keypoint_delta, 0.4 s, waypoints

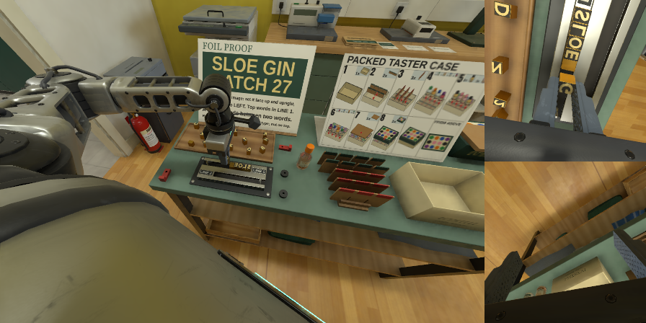R 418 197 -43, 0 100 0, -85 0 52, 110. L -53 386 317, 0 100 0, -19 0 -98, 18. Base. Head 31 52. Camera 453, 0 79 62, 100 0 0

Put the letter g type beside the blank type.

R500500500 L500517500501501505499501496 B500500500 E500500
